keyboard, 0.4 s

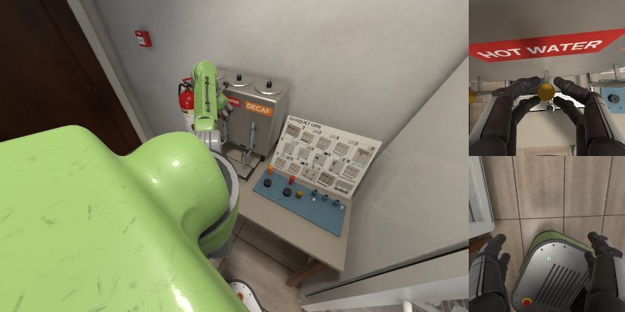R 288 1065 -180, 5 99 -14, -52 -9 -85, 126, tips 18 -74 147, 18 74 147, -18 74 147, -18 -74 147. L -51 451 730, 23 89 38, 80 5 -60, 20, tips 18 18 147, 18 -18 147, -18 -19 147, -18 19 147. Base. Head 58 46. Camera 1501, 0 72 70, 100 0 0

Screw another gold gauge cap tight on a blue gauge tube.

L> k2 q8 l3 x17 thumb 0 -6 0 index 0 5 0 middle 0 5 0 ring 0 -5 0
